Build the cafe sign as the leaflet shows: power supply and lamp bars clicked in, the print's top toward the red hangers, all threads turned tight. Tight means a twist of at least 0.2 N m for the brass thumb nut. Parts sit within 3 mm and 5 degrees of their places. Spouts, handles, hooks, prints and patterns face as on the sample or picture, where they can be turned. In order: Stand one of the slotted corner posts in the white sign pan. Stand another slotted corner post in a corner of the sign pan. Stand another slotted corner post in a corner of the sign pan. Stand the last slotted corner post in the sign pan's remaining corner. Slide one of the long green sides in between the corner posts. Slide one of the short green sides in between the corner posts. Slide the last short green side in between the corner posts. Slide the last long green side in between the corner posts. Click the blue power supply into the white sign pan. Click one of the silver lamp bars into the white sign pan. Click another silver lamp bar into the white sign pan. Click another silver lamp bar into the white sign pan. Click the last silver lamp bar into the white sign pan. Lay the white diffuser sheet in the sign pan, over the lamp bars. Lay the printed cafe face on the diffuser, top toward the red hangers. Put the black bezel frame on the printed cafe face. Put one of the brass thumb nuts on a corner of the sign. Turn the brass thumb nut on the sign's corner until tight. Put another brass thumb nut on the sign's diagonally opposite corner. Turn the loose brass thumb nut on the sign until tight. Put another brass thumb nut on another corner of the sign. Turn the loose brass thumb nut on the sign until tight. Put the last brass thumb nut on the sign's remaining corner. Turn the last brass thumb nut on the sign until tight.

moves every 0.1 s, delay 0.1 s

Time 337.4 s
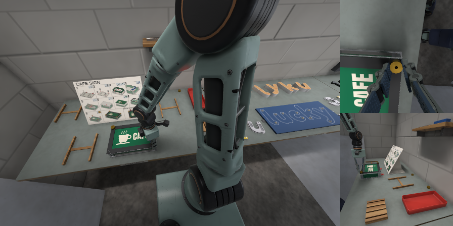C551 R474650318500600499539499408024e515506295 E492550

hold
hold
R501501500500499499510
R501500500500495500508
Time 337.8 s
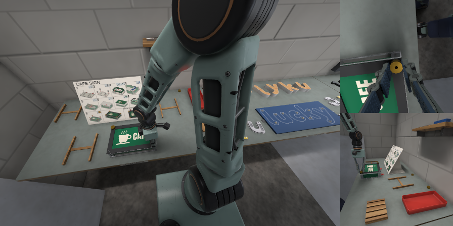C551 R474650318500600499528499404024e514506293 E492550

R500500500500476500500
R500500499500456500500e508502509
R500500500500447500500
R500500500500446500500
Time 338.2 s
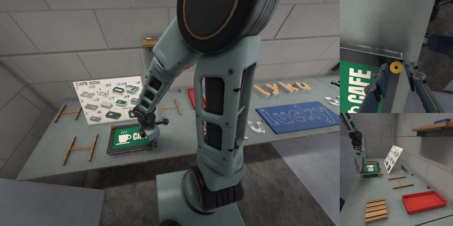C551 R474650318500600499566499425032e515506295 E492550

R500500500500446500500
R500500500500446500500e511504512
R500500500500446501500
R500500500500446501500
